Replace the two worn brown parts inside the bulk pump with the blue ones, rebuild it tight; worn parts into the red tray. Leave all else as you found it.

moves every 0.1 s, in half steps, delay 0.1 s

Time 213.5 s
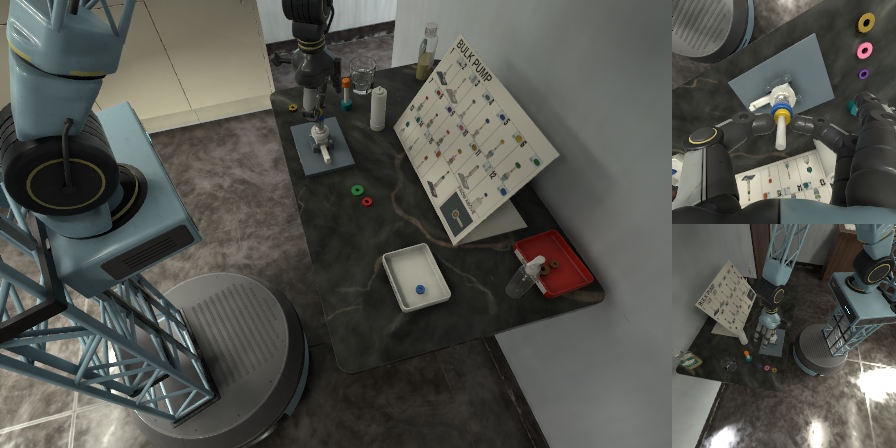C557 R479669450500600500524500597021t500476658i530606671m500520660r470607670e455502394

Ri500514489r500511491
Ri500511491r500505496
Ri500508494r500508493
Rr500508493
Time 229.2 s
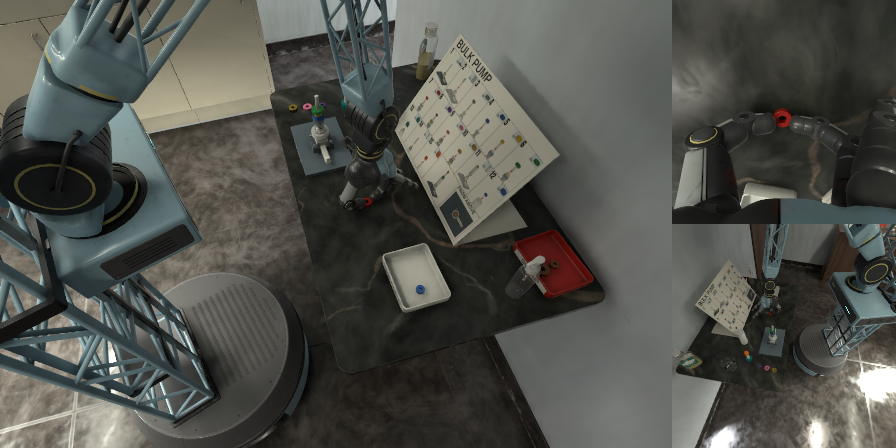C557 R509701399500600500585500552016t500478657i530617664m500517659r470620661e482520382

Rt500504499i500497502r500492506
Ri500495503m500495499r500493505
Ri500495503m500495498r500493505
R498498499i500496503m500494498r500492505
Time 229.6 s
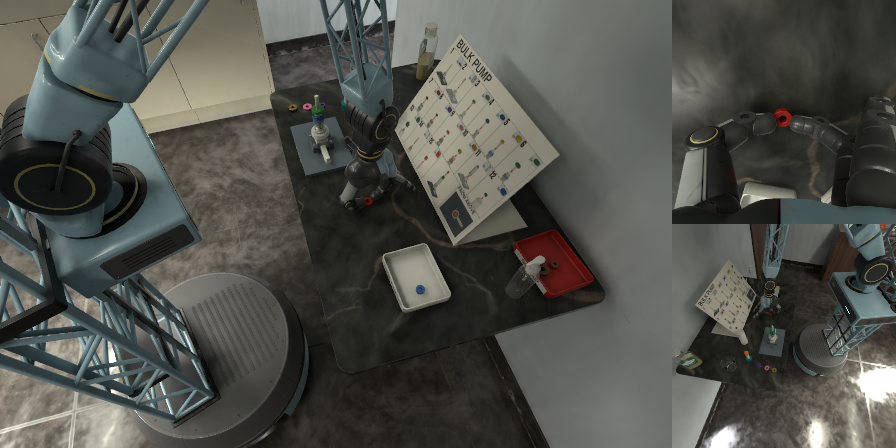C557 R509700399501600500585499552016t500478658i530612667m500517660r470613667e482520382

R497486497t500504498i500497502r500492505
R494470500
R491444513499494502500m500494497r500493504
R482424530499486502500e453446475
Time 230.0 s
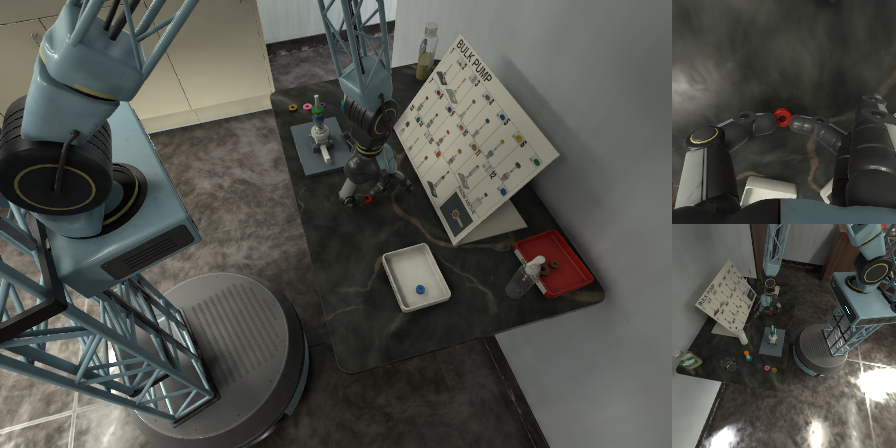C557 R508694400500600500585500553016t500478658i530605672m500517660r470605672e477514380

R472420547500478500500i500503498r500495503e445444481
R463424561502474501500r500496502e441450494
R458426570500470503500e442454500
R457426571499470502500e444458497
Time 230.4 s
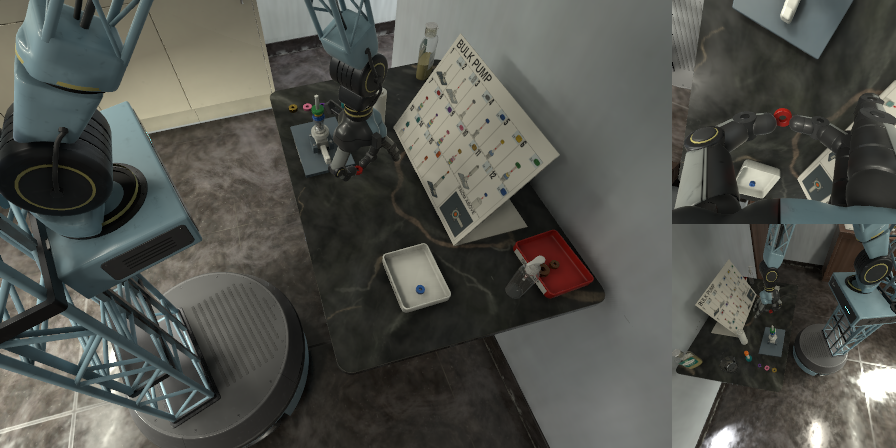C557 R501676413500600500573500569016t500478658i530604673m500517660r470599675e464502379

R458426570499470502500r500498501e447460494
R458426570500470503500
R458426570502470501500
R458428570502470501500
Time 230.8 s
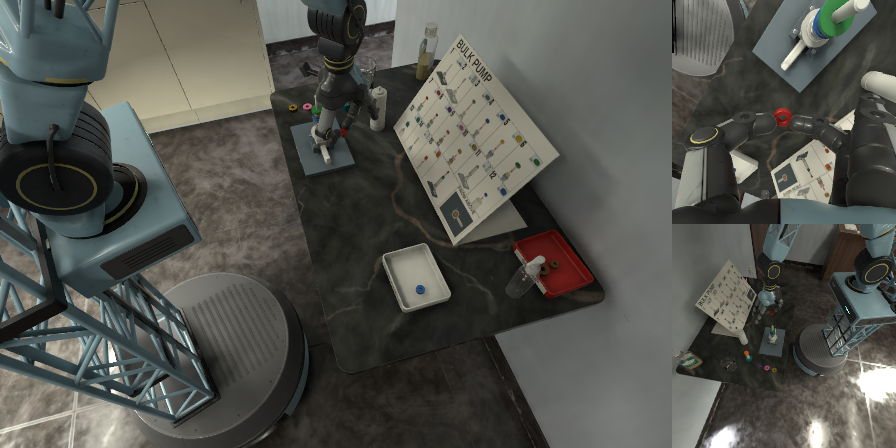C557 R492660428501600500555500584016t500478658i530604673m500517660r470597676e452494377

R453438576500466503500
R452454580499464502500
R456478575500468500500
R461500564502472501500
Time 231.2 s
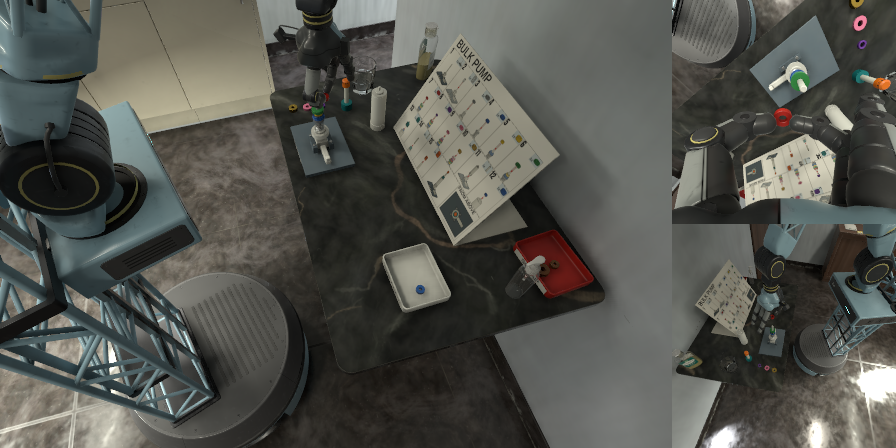C557 R482650445501600499532500595016t500478658i530604673m500517660r470597676e445491380

R476516540500482503500
R491524516
R497518503500498500500
hold
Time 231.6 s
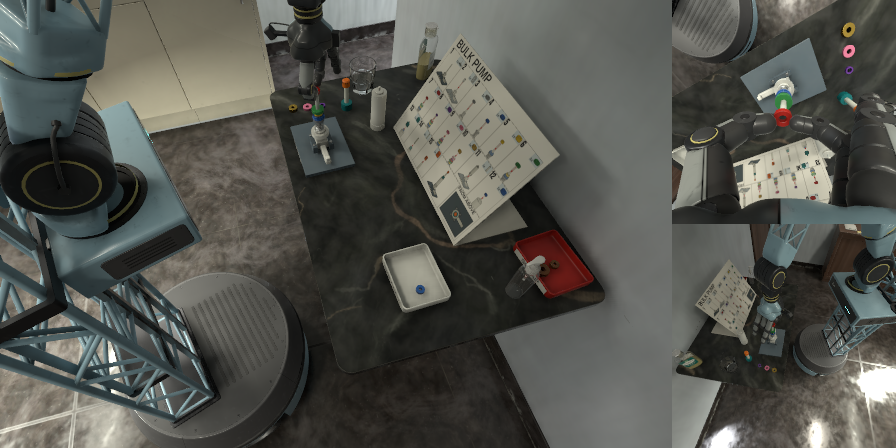C557 R479653450500600499524501597016t500478658i530604673m500517660r470597676e448494385

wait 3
R500500500
hold
hold
R500502500
R503504500
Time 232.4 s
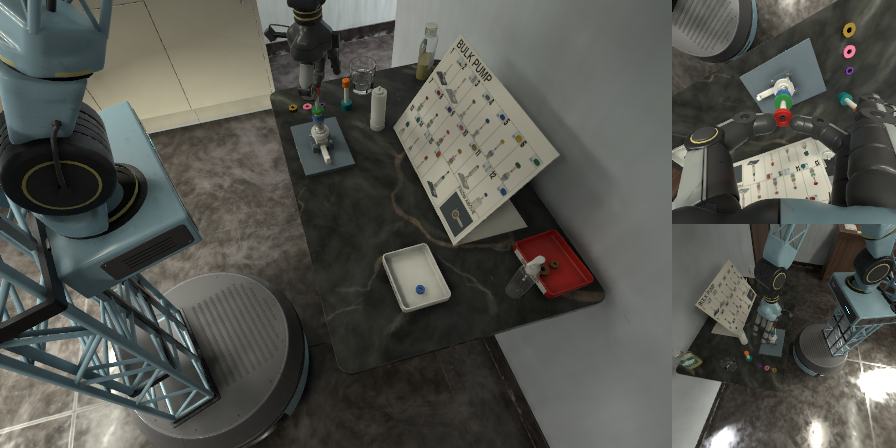C557 R478654450500600499523501597016t500478658i530604673m500517660r470597676e448494385

R506506500
R503508500
R500510500
R498510499
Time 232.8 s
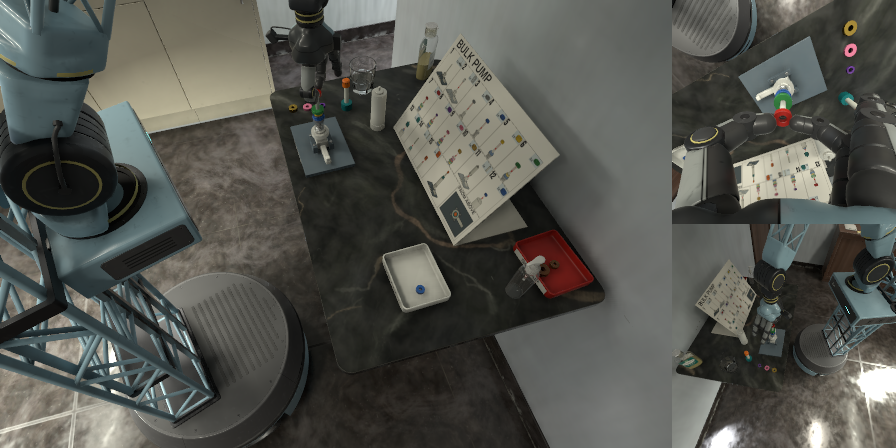C557 R479655450500600499524501597016t500478658i530604673m500517660r470597676e449495385

R500508500
R500508500
hold
R501502498
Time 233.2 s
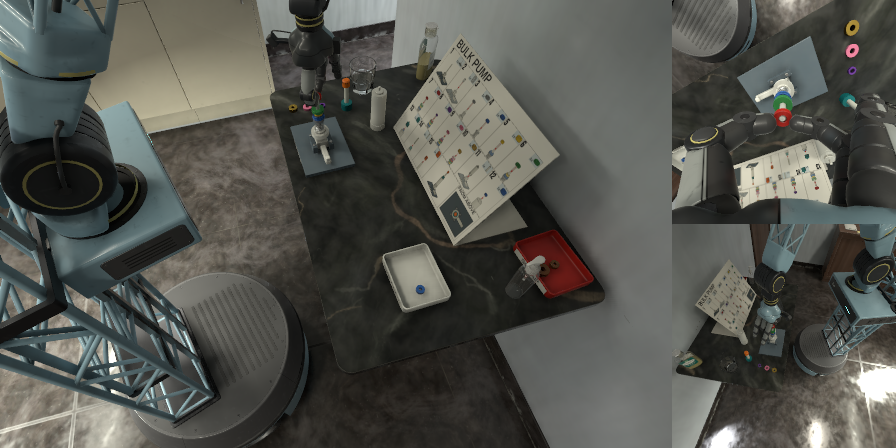C557 R479657450500600499524501597016t500478658i530604673m500517660r470597676e450496386

hold
hold
hold
R500508500
R500518500
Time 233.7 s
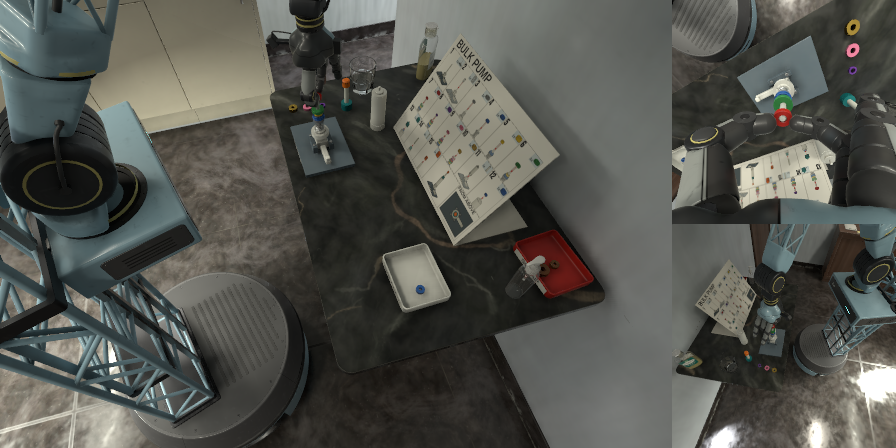C557 R479658450500600499523501597016t500478658i530604673m500517660r470597676e451496387

R500530500
R500534500
R500526500
R500514500t500503499i500503498m500495498
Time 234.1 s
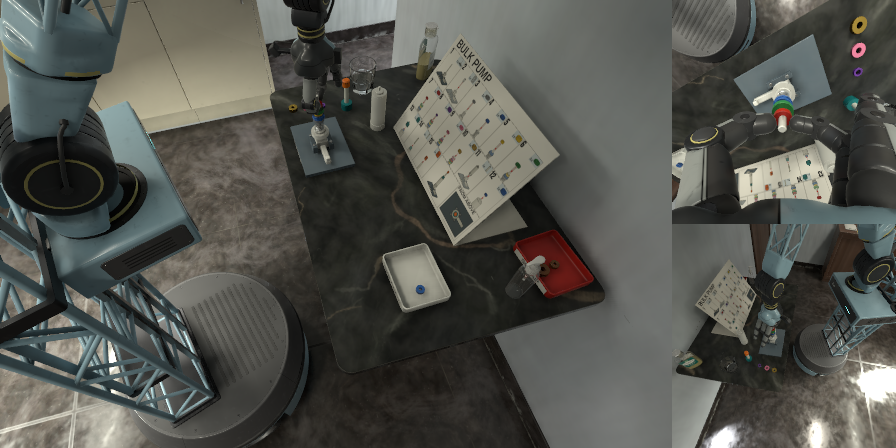C557 R479664450500600499524501597016t500478658i530604673m500517660r470597676e454499390

R500506500t500501499i500501499m500498499
Rt500499500i500501500m500501500
hold
Rt500499500i500502499m500502500
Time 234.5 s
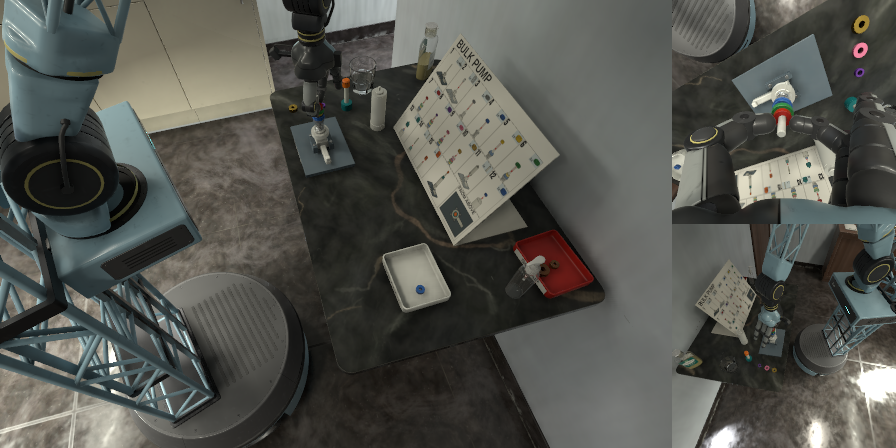C557 R479665450500600499523501597016t500478658i530603673m500517660r470597676e454500391

Rt500498500i500504498m500503500r500503498
Rt500496500i500511492m500506500r500515491
Rt500497500i500509493r500520487
Ri500515489r500516490
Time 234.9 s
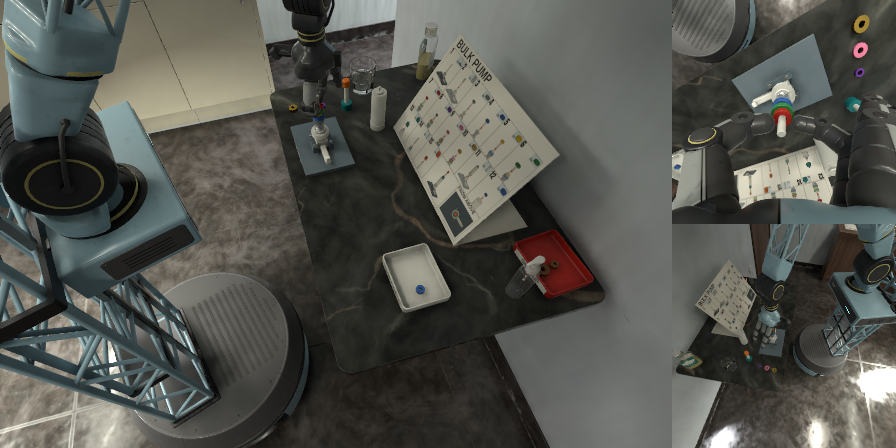C557 R479665450500600499523501597024t500475658i530608670m500522660r470609669e454500391

Ri500514489r500514490
Ri500511491r500509493
Ri500505496r500506495
Ri500505496r500503497
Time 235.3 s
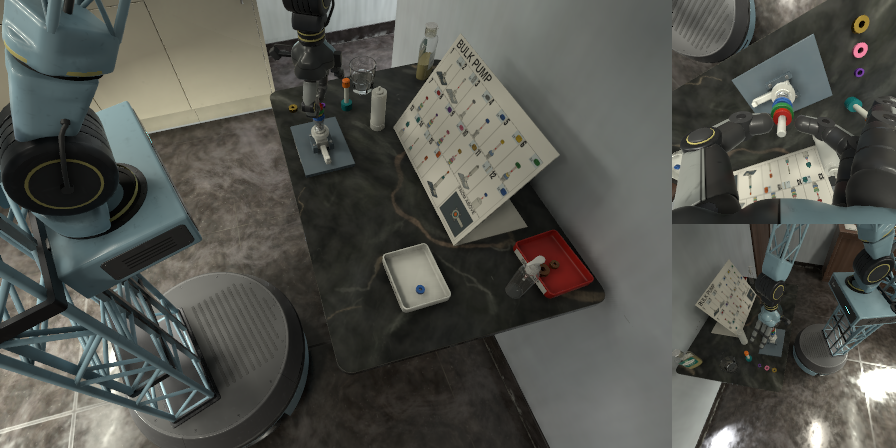C557 R479665450500600499523501597026t500474658i530618663m500524660r470622660e454500391

hold
Ri500505496r500504496
R498498499i500504496
R498488499
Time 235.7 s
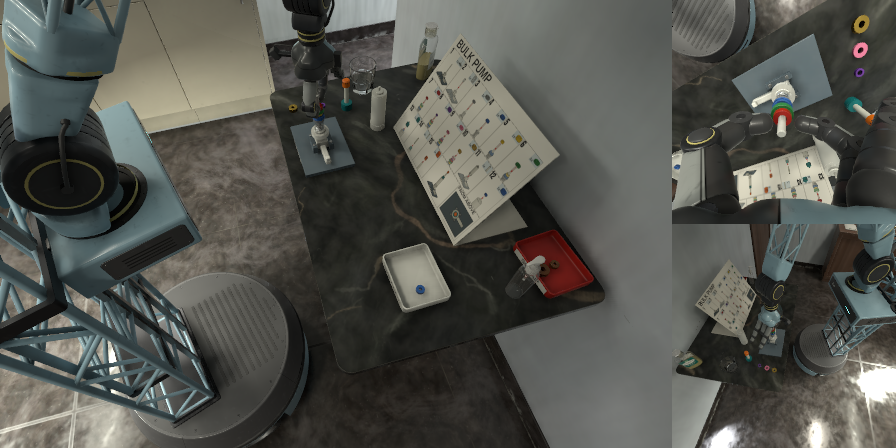C557 R479665450500600499523501597026t500474658i530623659m500524660r470622660e454500391

R500472500i500502498
R500450500
R500432503t500502500m500498500r500503497
R498438511t500501500m500498499
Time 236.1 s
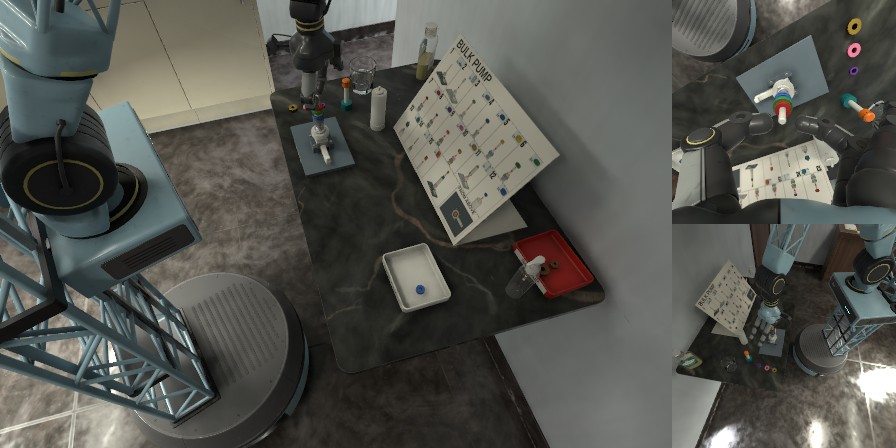C557 R479655450500600500523500597026t500474658i530625657m500523660r470622660e449495385

R499458526t500503499i500496504m500495498r500501499e491490486
R500486545t500502500i500500501m500498500r500503497
R500506555t500501500i500499501m500498500r500503497
R498514554i500501499m500501501r500504496
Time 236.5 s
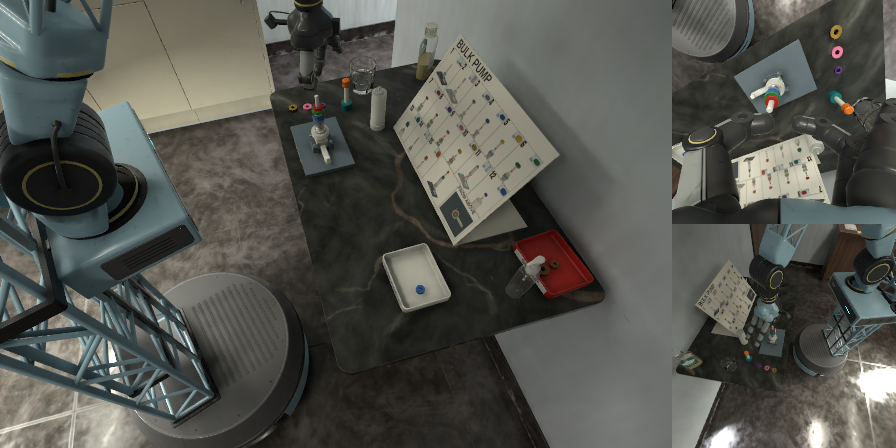C557 R479650459500600499524501597021t500476658i530623658m500520660r470620661e449495387

R498514548m500499500
R498516546t500501500m500501500r500503497
R498520548
R499528544r500503497
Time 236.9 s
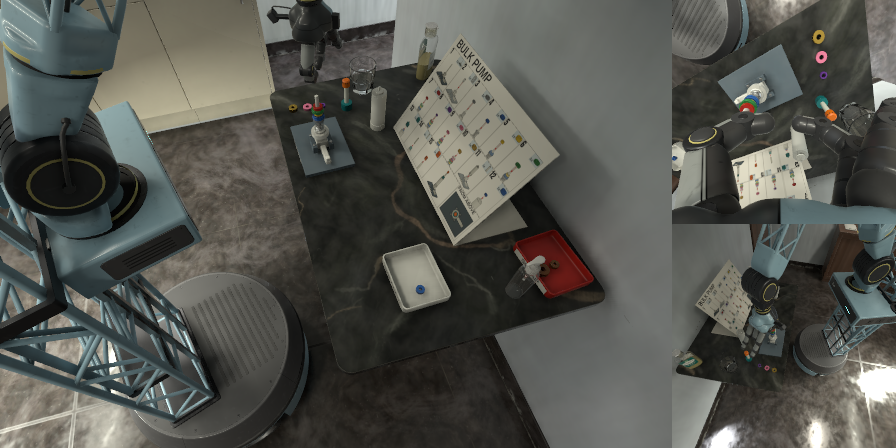C557 R479654470500600499524501597021t500477658i530623659m500520660r470619662e452501395

R500540540r500503497
R499562547r500503497
R498582557r500503497
R499592562
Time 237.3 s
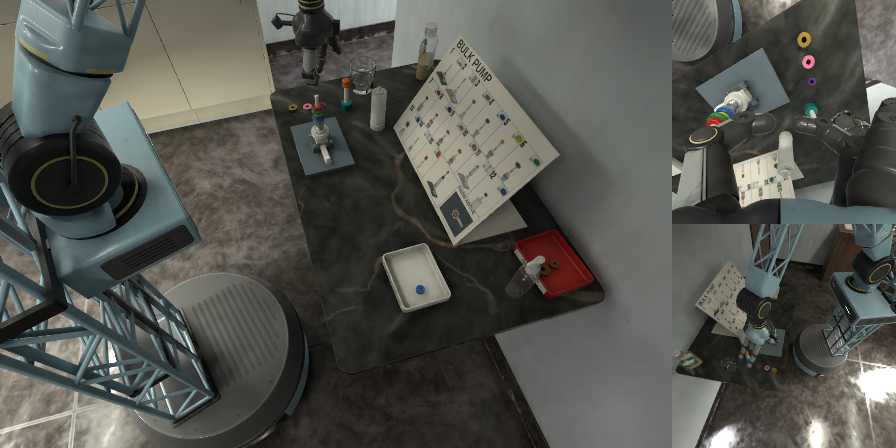C557 R479667480500600499524501597021t500477658i530623659m500521660r470616664e458511407

R499592562r500505496
R500588555
R498582548
R499562528r500505496
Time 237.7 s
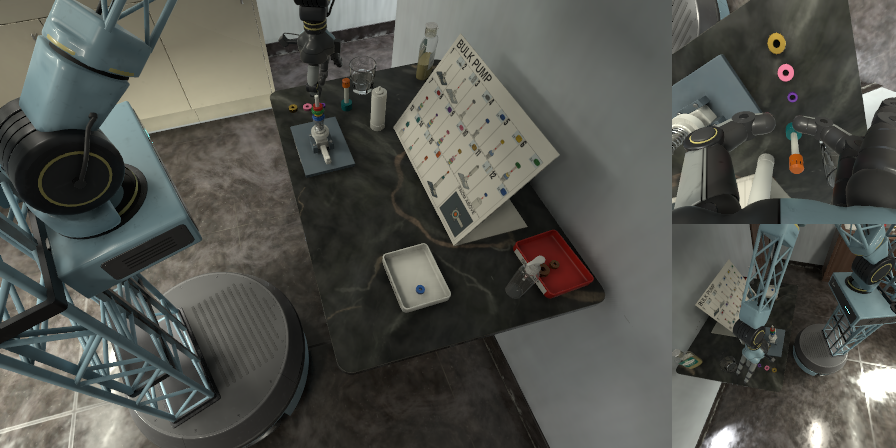C557 R478687492499600498524502597021t500477658i530623659m500521660r470620661e462527423

R499540513r500504496
R502518501
R500506500r500504496
hold
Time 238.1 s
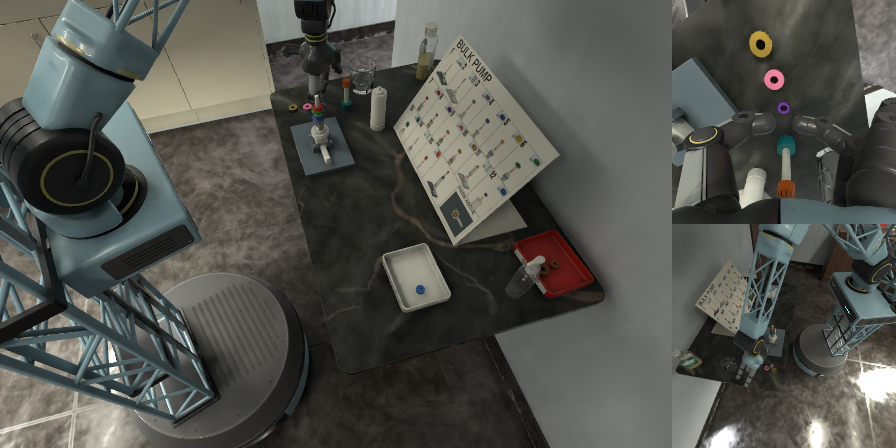C557 R478692494500600499524501597021t500477658i530623659m500521660r470620661e462531426

hold
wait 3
R501508498
R501520498
R502532501r500505496
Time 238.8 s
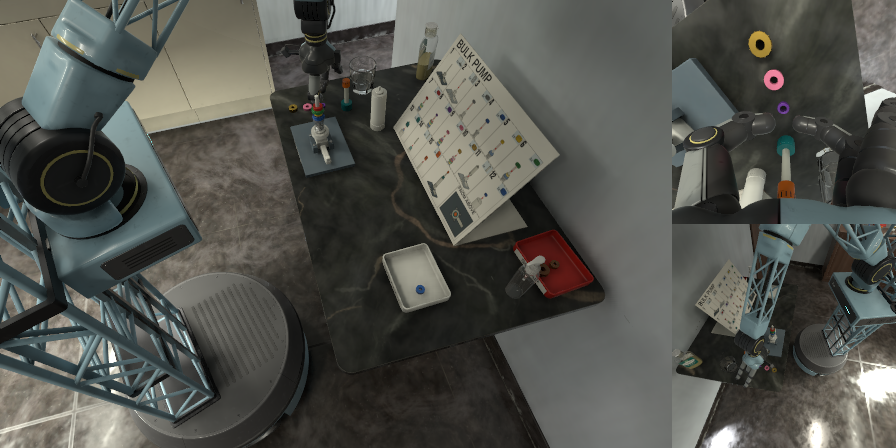C557 R478693494500600499524501597021t500477658i530623659m500521660r470621660e463532427

R502536501
R500530500r500503497
R500518497
hold
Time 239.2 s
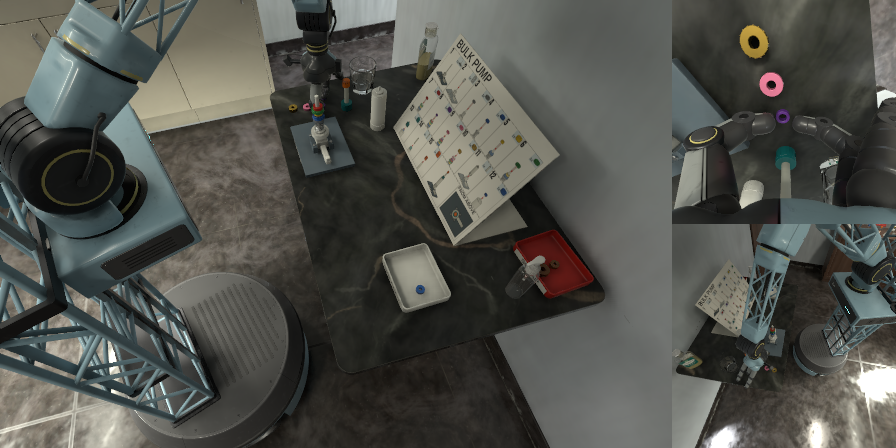C557 R479700494500600499524501597021t500477658i530623659m500521660r470625657e464536430

R500502500
hold
Rt500503500m500497500
Rt500505500m500496500
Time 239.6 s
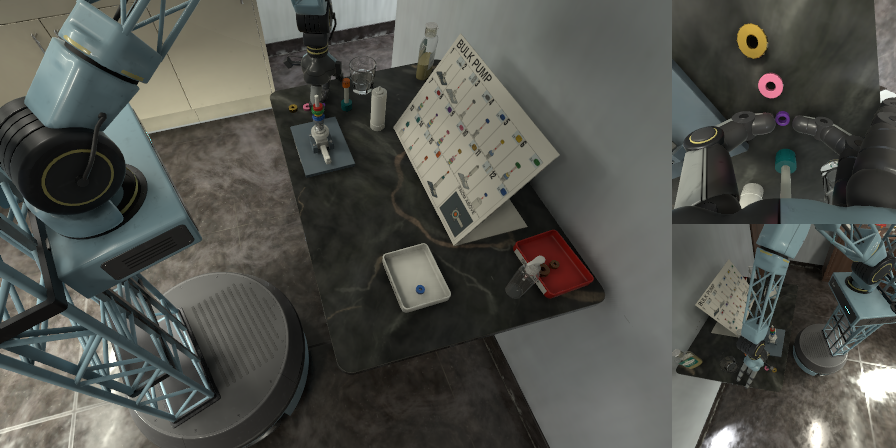C557 R479701494500600499524501597021t500477658i530623659m500521660r470625657e464536430

Rm500496500
Rt500504500m500496500
Rt500503500m500496500
Rt500503500m500496500
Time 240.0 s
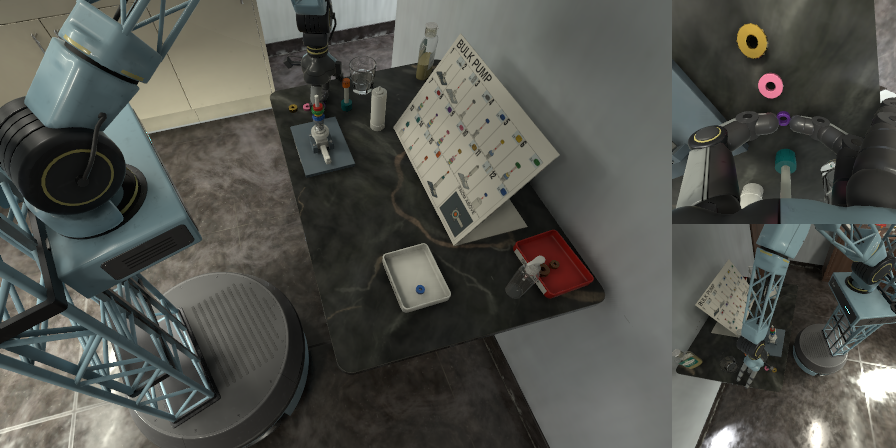C557 R479701494500600499524501597011t500482658i530623659m500516660r470625657e464536430

Rt500499500m500499500
Rt500501498i500500499m500497498r500497503
Rt500502498i500496503m500495497r500493506
Ri500492506
Rt500504498i500493506m500495498r500492506
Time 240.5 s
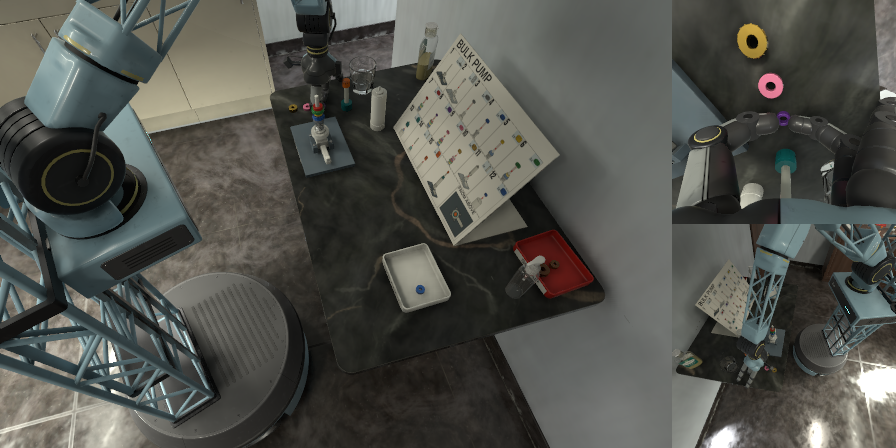C557 R479701494500600499524501597010t500482658i530617664m500515660r470621660e464536430

Ri500494504r500492506
Ri500495503r500492506
Ri500495504m500494498r500492505
Ri500492505r500492505
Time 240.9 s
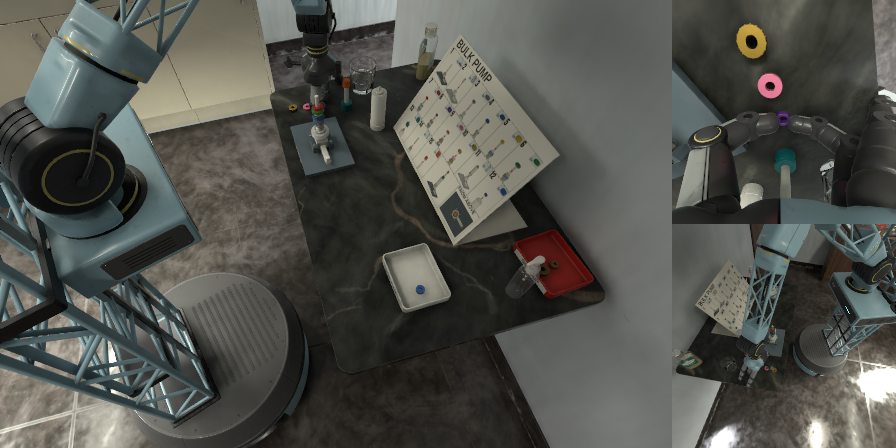C557 R479700494500600500524500597010t500482658i530613666m500515660r470613666e464536430

R500492497i500492505r500492505
R500478497m500494497r500492505
R499454492i500492504r500492505e500470476
R500426482i500493504r500492505
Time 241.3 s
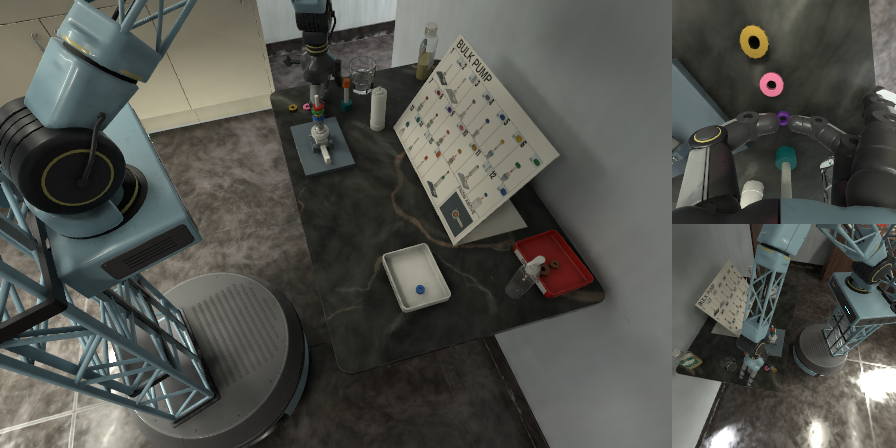C557 R478697494500600500524500597010t500482658i530606671m500515660r470605671e463532427

R500408466
R499402452i500494503
R500402442
R501404438
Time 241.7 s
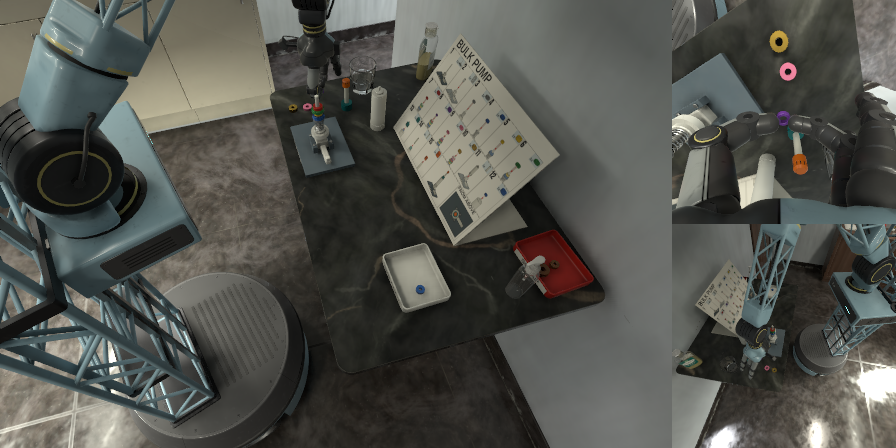C557 R478677486500600500523500597010t500482658i530598675m500515660r470598675e459516413

R500408439i500497501r500501499
R499412443499500502500
R499430452
R500456460r500498500
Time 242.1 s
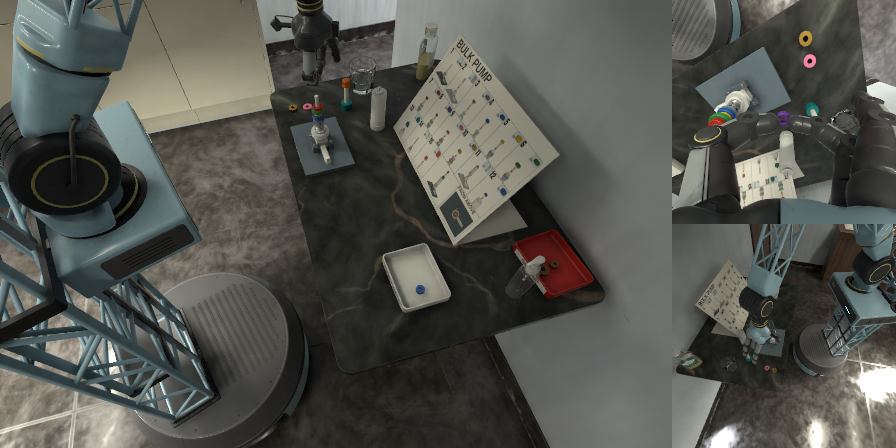C557 R478658473501600500524499597010t500482658i530595676m500515660r470599675e452502398

R503472457
R501474440r500496501
R500476426
R502488422
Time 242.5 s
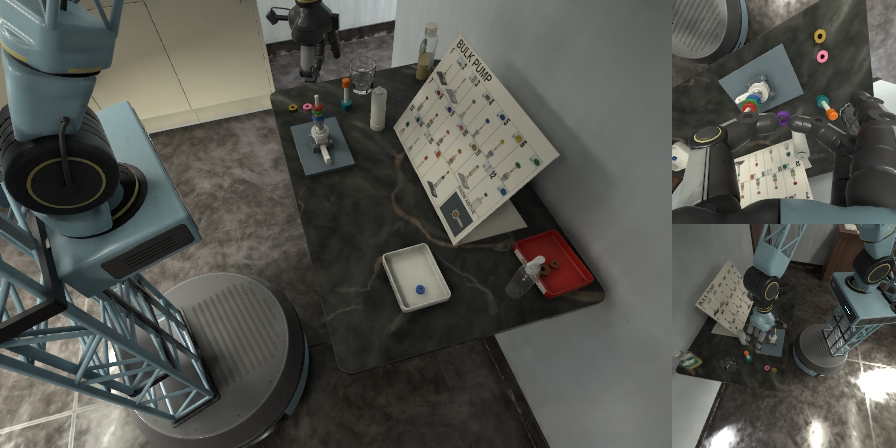C557 R478651461501600500524500597010t500482658i530594676m500515660r470595676e448495388

R503506439e497488463
R502520464
R501522487
R500512497
